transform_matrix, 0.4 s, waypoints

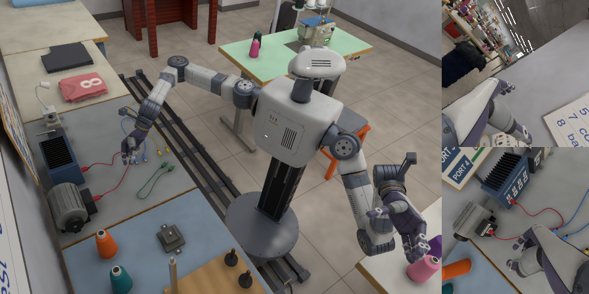R 554 -415 952, 62 51 -59, 10 -80 -59, 13, tips 15 27 125, 15 67 125, 7 44 74, -10 40 66, -21 39 60. L 448 433 1268, 96 -23 13, -24 -97 1, 96, tips 15 12 123, 21 -106 124, 4 -106 125, -13 -107 122, -28 -104 102. Base. Camera 984 300 1851, -58 -39 -71, -62 78 8
right matrix: 0.776 0.100 0.622 0.554 -0.308 -0.801 0.513 -0.415 0.550 -0.590 -0.591 0.952; gripper: 0.013; thumb: 0.015 0.027 0.125; index: 0.015 0.067 0.125; middle: 0.007 0.044 0.074; ring: -0.010 0.040 0.066; little: -0.021 0.039 0.060
left matrix: -0.127 -0.237 0.963 0.448 0.038 -0.972 -0.234 0.433 0.991 0.007 0.133 1.268; gripper: 0.096; thumb: 0.015 0.012 0.123; index: 0.021 -0.106 0.124; middle: 0.004 -0.106 0.125; ring: -0.013 -0.107 0.122; little: -0.028 -0.104 0.102
base: 0.000 0.000 0.000

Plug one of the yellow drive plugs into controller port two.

right matrix: 0.778 0.100 0.620 0.552 -0.302 -0.807 0.508 -0.414 0.551 -0.583 -0.597 0.953; gripper: 0.022; thumb: 0.015 0.018 0.126; index: 0.014 0.078 0.127
left matrix: -0.127 -0.237 0.963 0.448 0.038 -0.972 -0.234 0.433 0.991 0.007 0.132 1.268
